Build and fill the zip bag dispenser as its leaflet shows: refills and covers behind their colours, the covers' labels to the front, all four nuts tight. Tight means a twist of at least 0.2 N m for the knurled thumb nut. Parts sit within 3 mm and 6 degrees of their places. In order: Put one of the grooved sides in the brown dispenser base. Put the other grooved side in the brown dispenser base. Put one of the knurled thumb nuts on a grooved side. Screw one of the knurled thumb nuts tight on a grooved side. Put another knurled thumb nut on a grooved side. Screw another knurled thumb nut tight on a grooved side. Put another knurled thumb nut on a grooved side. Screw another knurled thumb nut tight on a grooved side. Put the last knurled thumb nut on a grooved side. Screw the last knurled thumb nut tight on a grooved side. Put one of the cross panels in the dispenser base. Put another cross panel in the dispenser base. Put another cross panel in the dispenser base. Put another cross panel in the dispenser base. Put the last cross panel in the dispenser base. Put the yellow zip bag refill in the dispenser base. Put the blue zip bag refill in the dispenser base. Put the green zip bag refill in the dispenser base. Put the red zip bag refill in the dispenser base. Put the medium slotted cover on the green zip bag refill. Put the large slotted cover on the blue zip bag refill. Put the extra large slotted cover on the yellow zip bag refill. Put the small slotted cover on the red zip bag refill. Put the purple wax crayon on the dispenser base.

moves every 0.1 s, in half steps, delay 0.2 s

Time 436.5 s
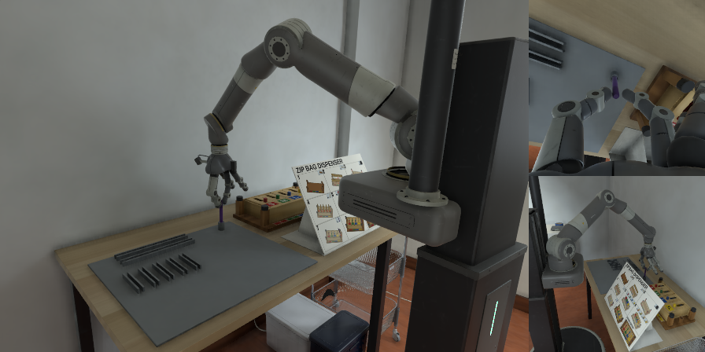C514 R464592538501600505543495590015t500480676i530624657m500518678r470625657e518467474

Rt500502500m500499500
Rt500502499i500499501m500496498r500499501
Rt500505498i500496504m500491496r500496504
Ri500493506r500491508
R500496500t500506498i500492506m500491497r500491507
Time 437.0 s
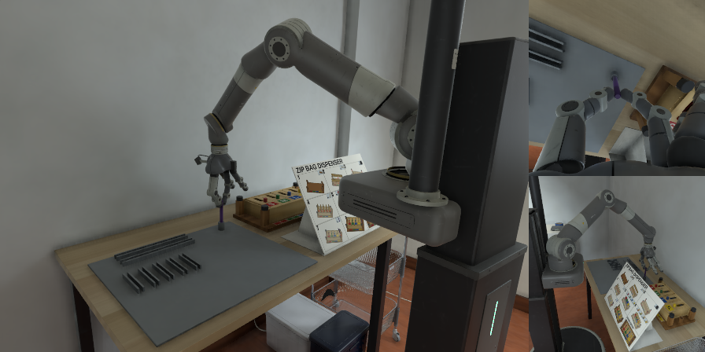C514 R464592538501600505543495590008t500483676i530624657m500515678r470624658e518467474

R500480500i500492506r500492506
R500458500i500492506r500492506
R506442505i500492505r500492505
R516432513500502500500i500492505r500492505
R539432534i500492505e527466501
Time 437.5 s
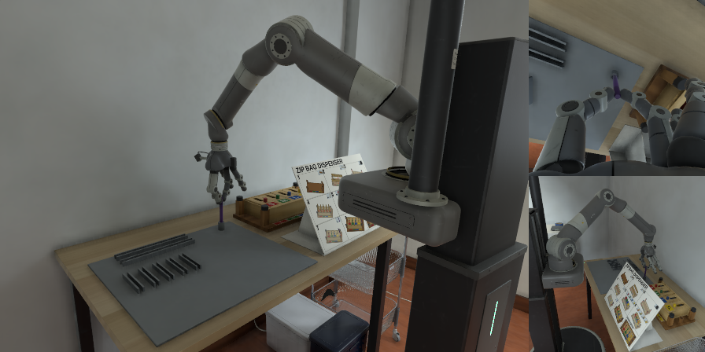C514 R465586538501600505543495590007t500484676i530612667m500515678r470611668e521463473

R565436557498504499500i500492505r500494503
R582448574498504499500i500492504r500494503
R588460579498504499500i500492504r500495503
R590472580498506499500i500494503r500495502
R591478581501506498500
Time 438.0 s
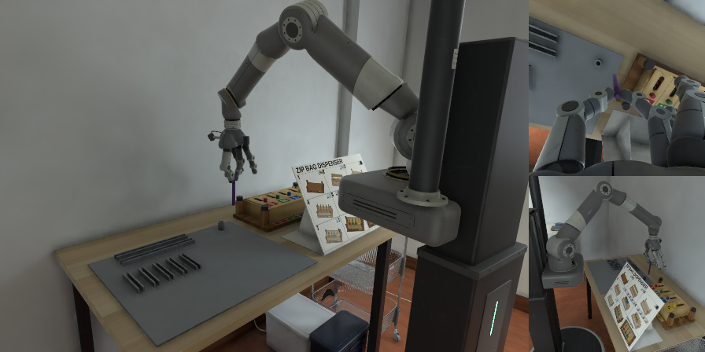C514 R480569552501600505546495589007t500484676i530599674m500515678r470601674e530454478

R593484582501506498500
R594488584500506500500r500498501
R594492584500506500500
R594496584501506498500
R593500582501506498500
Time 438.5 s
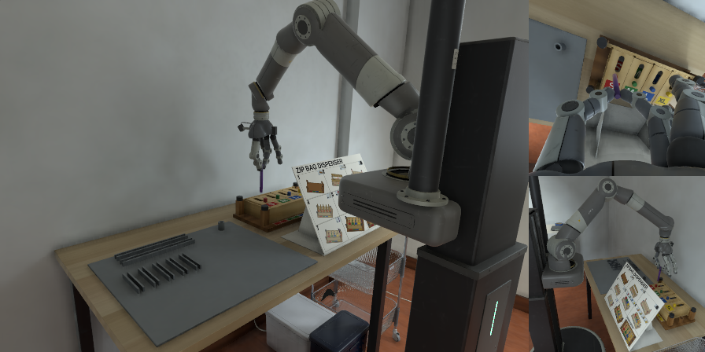C514 R505564575502600504551495586007t500484676i530595676m500515678r470596676e539452491

R593502582500506500500
R594506584500504500500
R594510584501504498500
R593516582501506498500
R590524580
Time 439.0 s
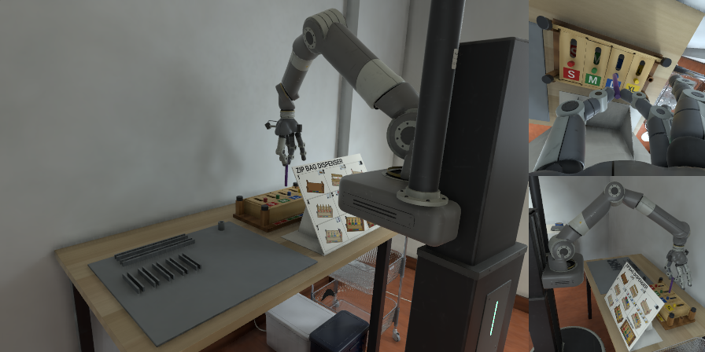C514 R531565598503600504555495584007t500484676i530595676m500515678r470595676e547457507

R580538572502504501500e525546561
R566548558502504501500
R538546533
R514536511
R500522500
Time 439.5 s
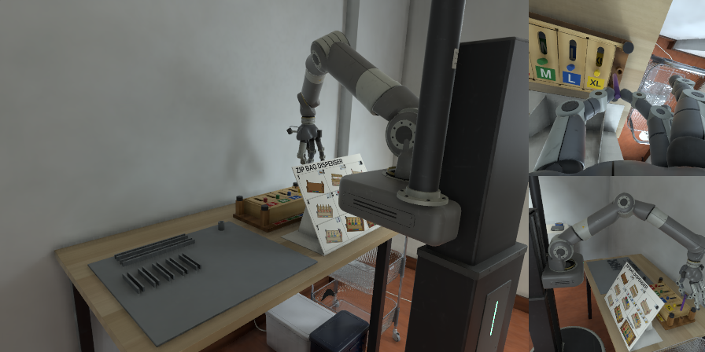C514 R553574617503600503558496581007t500484676i530595676m500515678r470595676e554469523

R496512499
hold
hold
hold
hold
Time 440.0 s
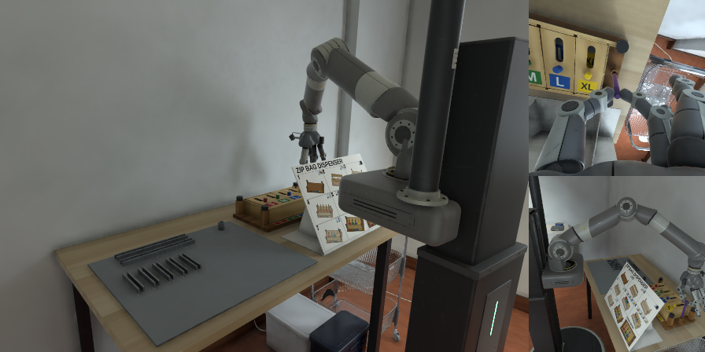C514 R553579617503600504558495581007t500484676i530595676m500515678r470595676e553471524

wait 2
R500502497503500500500
R498506496504500501500
R498508496
R498510499
R500514500
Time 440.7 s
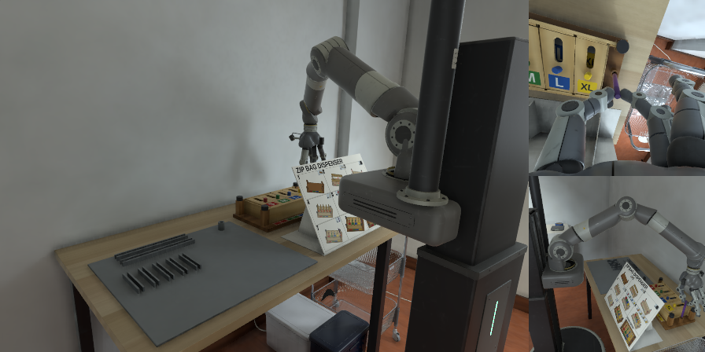C514 R553580617503600506558493581007t500484676i530595676m500515678r470595676e553470523

R500516500
R500520500
R502524501
R502524501
R500520500
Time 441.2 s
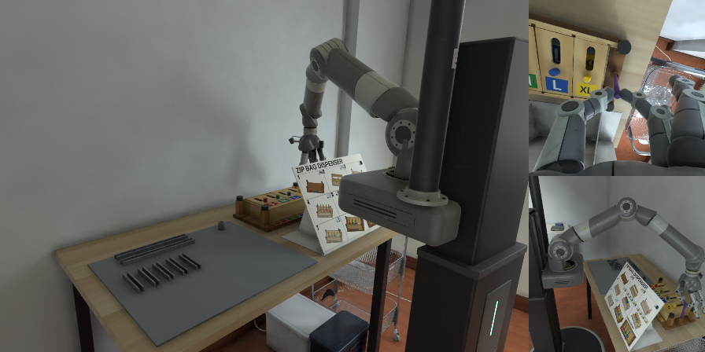C514 R553584617502600506558494581007t500484676i530595676m500515678r470595676e552472524

R500514500
R501510498
R501506498
hold
R500500500
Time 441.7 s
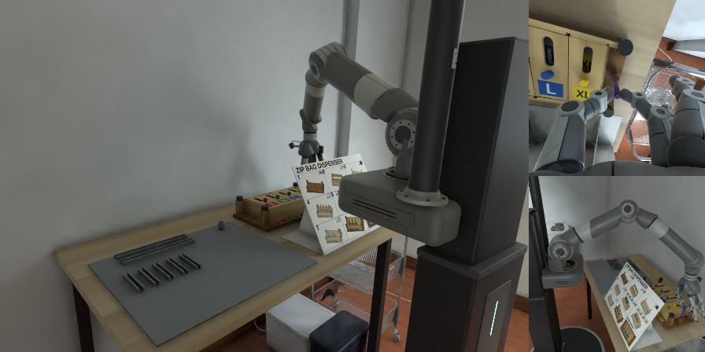C514 R553589617502600506558494581007t500484676i530595676m500515678r470595676e552474525

hold
Rt500504498m500494498
Rt500501499m500498499
Rt500499500m500501500
Rt500498500m500502500
Rt500497500m500503500
Rt500495500m500504500
Rt500488500i500515492m500511500r500514492
Rt500481500i500517491m500519500r500517491
Rt500480500i500520487m500519500r500519488
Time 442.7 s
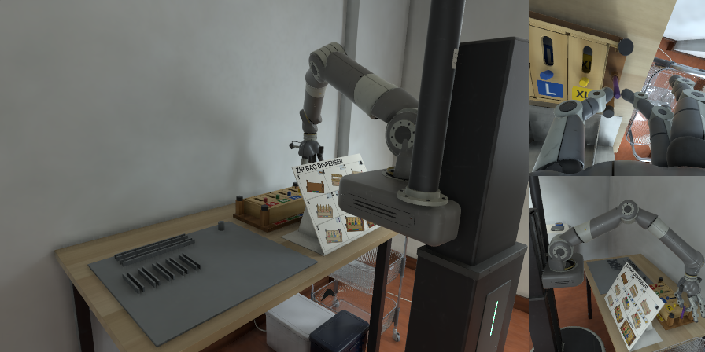C514 R553589617502600506558494581016t500480676i530595676m500519678r470595676e552474525

Rt500485500i500515489m500513500r500515489
Ri500512491r500512491
Ri500508494r500508493
Rm500501500
Ri500501499r500501499
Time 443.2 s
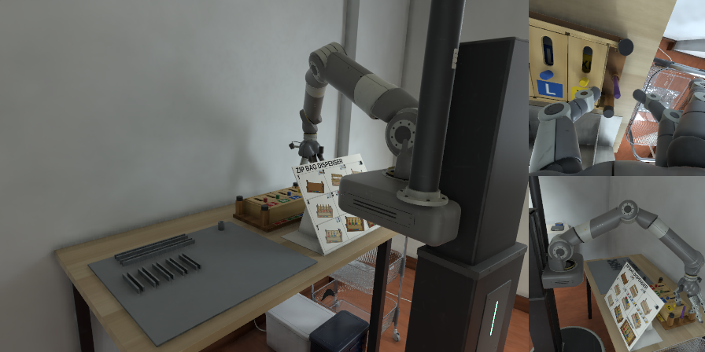C514 R553589617502600506558493581058t500458676i530622659m500540678r470622659e552474525

R498496499r500503497
R498480499i500501499r500503497
R497460497i500502498r500505496
R492434488r500503497
R480416477
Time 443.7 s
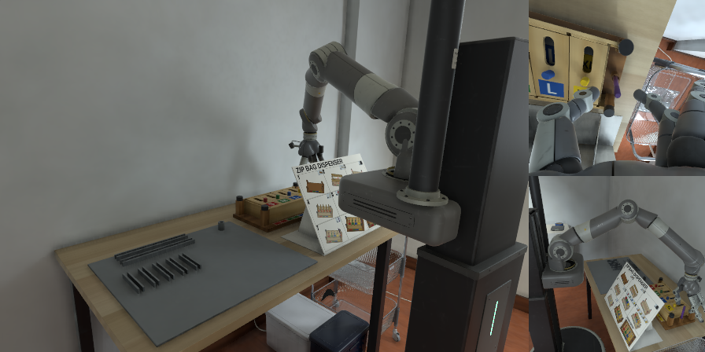C514 R553586616502600506558494581059t500457676i530623659m500540678r470620661e552471524

R468414464r500505496
R463426457i500503497r500505496
R469448465
R479468475
R489486488
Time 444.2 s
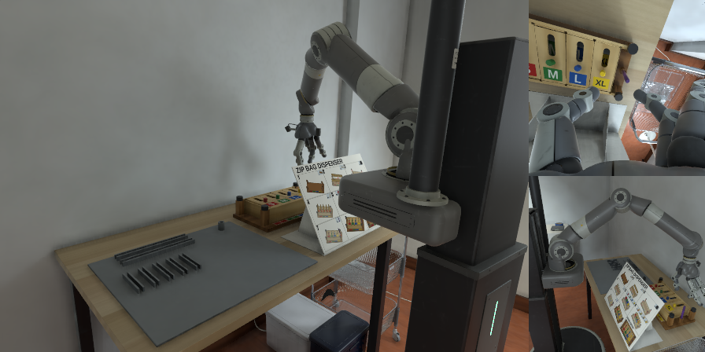C514 R545566608502600507558493581059t500457676i530623659m500540678r470623658e551458512

hold
R500498500
R498500499
hold
R498500499
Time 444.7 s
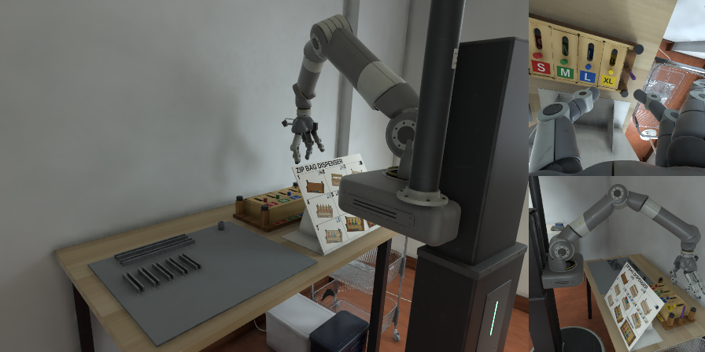C514 R544563606502600506558493581059t500457676i530622659m500540678r470625657e550457510

hold
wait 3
R502500501
hold
R503500500
hold
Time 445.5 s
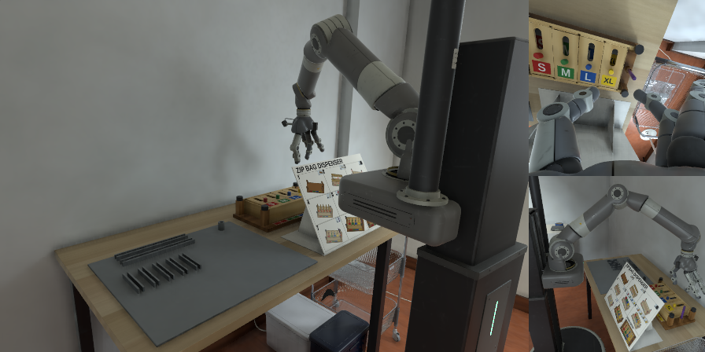C514 R544563606502600506558494581059t500457676i530622659m500540678r470625657e550457510

hold
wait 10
R497500500
hold
R500500500
hold
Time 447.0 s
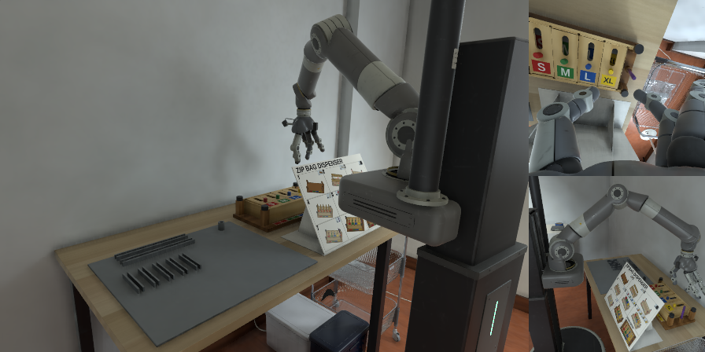C514 R544563606502600506558494581059t500457676i530622659m500540678r470625657e550457510

done
